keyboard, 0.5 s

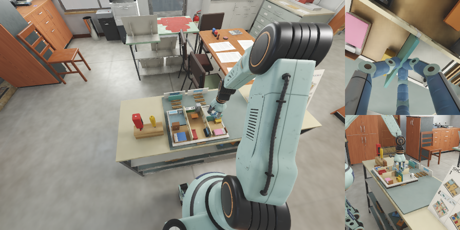R 279 674 451, 1 100 -3, -18 3 98, 1, tips 0 -12 146, 4 4 145, -6 4 144. Base. Camera 774, 0 83 56, 100 0 0

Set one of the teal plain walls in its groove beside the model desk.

> f10 z14
